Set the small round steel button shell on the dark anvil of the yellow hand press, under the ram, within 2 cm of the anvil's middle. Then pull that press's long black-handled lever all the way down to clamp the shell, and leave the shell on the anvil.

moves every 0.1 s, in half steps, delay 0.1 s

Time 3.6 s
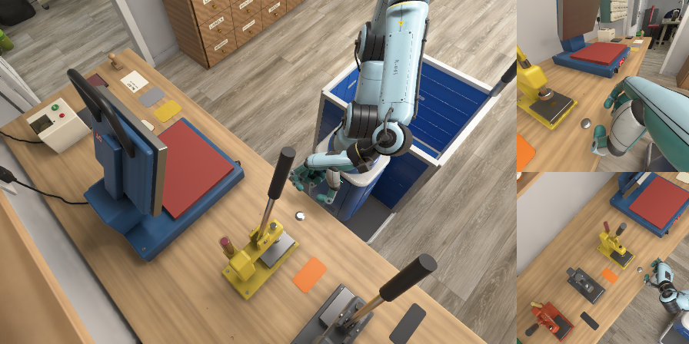C562 R517698334469582451416501554025t520526628i520585629m507552588r488547579l475546571e576601443

hold
hold
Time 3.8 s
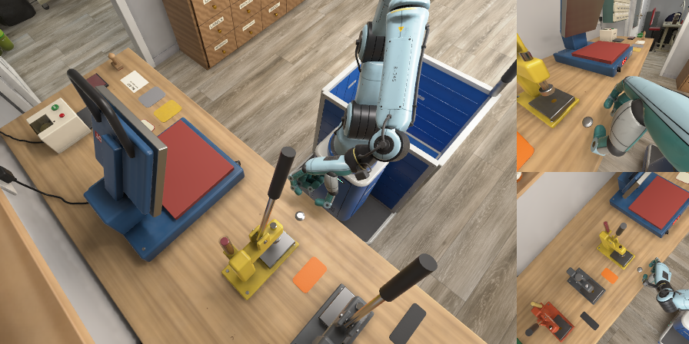C562 R516698334469582452415500553025t520526628i520585629m507552588r488547579l475546571e576601442

R500500500
hold
R495506493
R488514482
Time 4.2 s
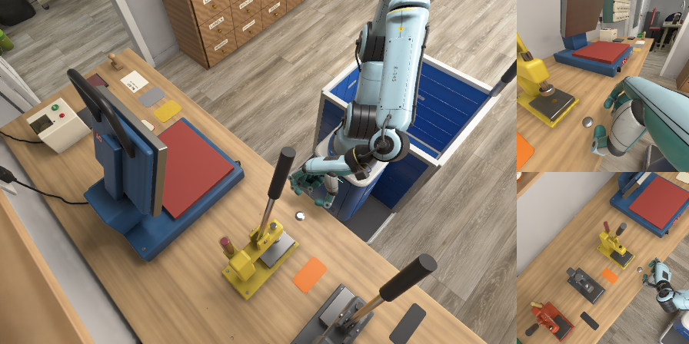C562 R516699333469582452415500553025t520526628i520585629m507552588r488547579l475546571e576601441

R482526471
R479534465
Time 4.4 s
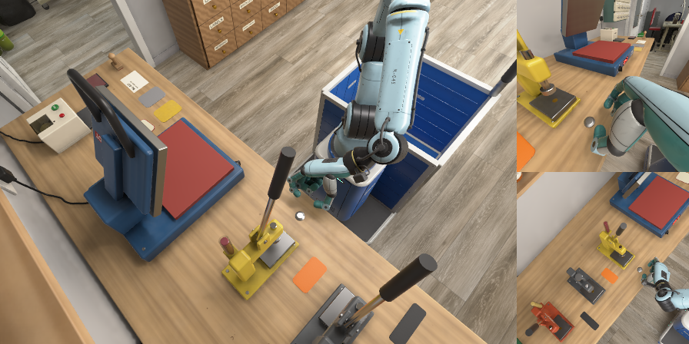C562 R515701331469582452415500553025t520526628i520585629m507552588r488547579l475546571e576600437

R478536467
R484534473
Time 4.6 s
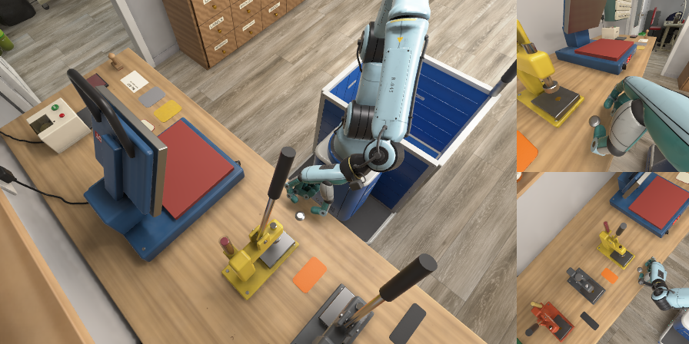C562 R512704328469582452416500553025t520526628i520585629m507552588r488547579l475546571e575599431

R487526480
R492522485
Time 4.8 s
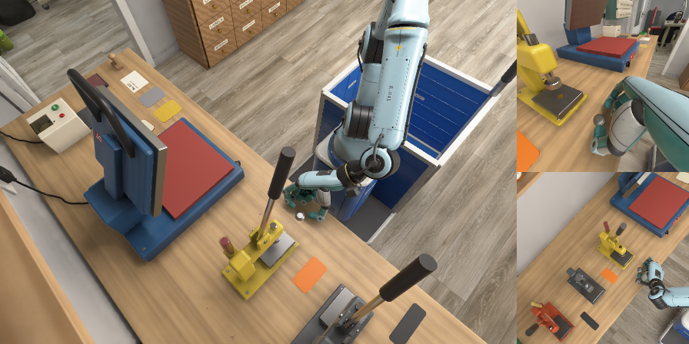C562 R511707326469582452415500553025t520526628i520585629m507552588r488547579l475546571e575599427

R493514491
hold
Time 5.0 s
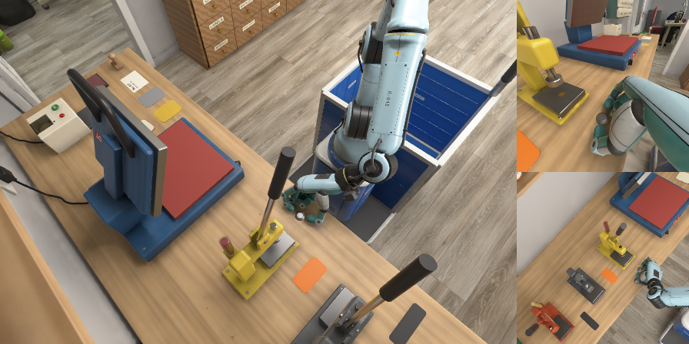C562 R511708325469582452415500553025t520526628i520585629m507552588r488547579l475546571e574599425

hold
R500502500
R500502498t500504499i500497500
R501502496t500505500i500495501
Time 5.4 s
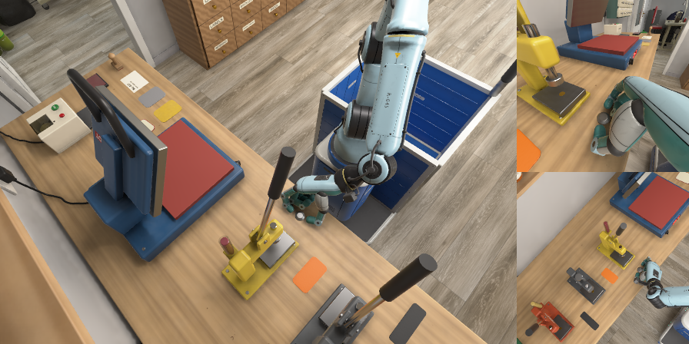C562 R510708325469582452415500553024t520526628i520585629m507552588r488547579l475546571e574599424

hold
Rt500503500i500495500
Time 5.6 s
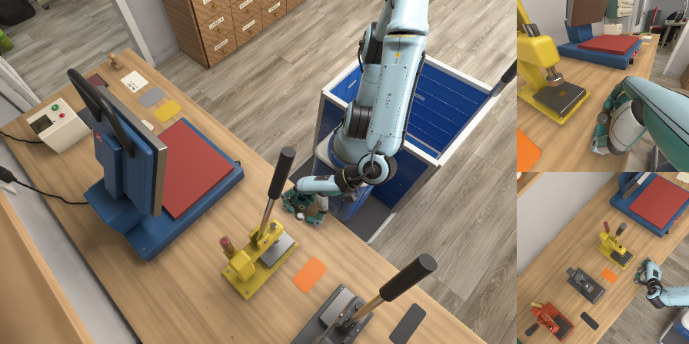C562 R510708324469582452415500553019t520530628i520582630m507552588r488547579l475546571e574599424

Ri501495500
Ri501495500
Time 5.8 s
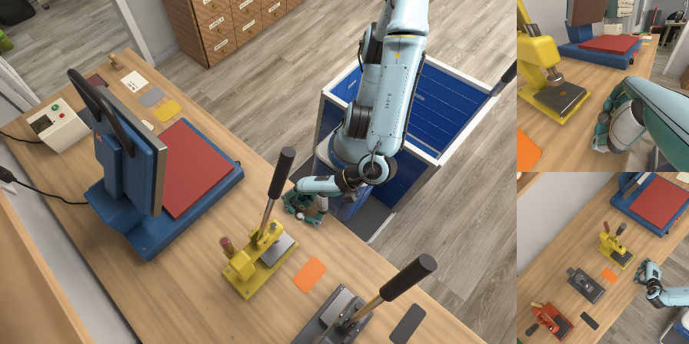C562 R510708324469582452415500553016t520532628i520579630m507552588r488547579l475546571e574599424

Rt501502500i501495500
Rt500503500i500495500
